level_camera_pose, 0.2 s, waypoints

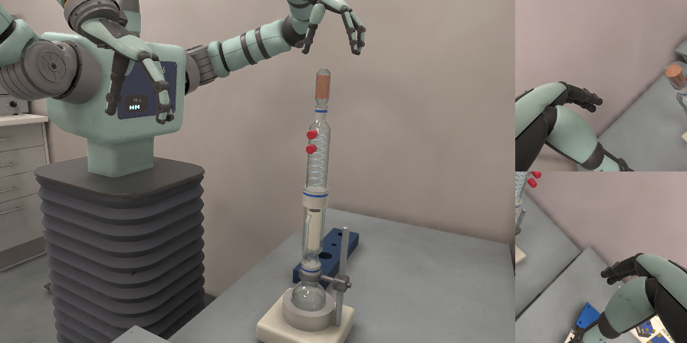R -155 51 485, 0 100 0, 87 0 -50, 81, tips 13 -10 103, 18 89 104, 3 90 105. L 137 -47 740, 0 100 0, -87 0 50, 81, tips 13 10 103, 20 -89 104, 5 -89 105. Base. Camera 496, 1 26 97, 100 -2 0
R461513371500600500587500450081t500500500i500500500m500500500 L534488435500600500413500550081t500500500i500500500m500500500 B500500500

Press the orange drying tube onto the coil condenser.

done
